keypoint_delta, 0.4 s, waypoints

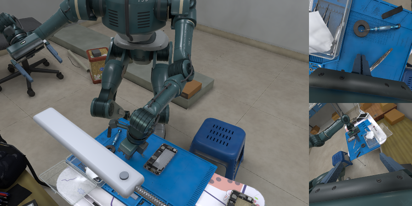R -378 440 753, 67 60 -43, -67 24 -70, 110. L -80 688 576, -25 95 16, 54 0 84, 2. Camera 1196, 1 61 79, 100 -2 0

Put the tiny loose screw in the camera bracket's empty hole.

L500484500502501505497501497
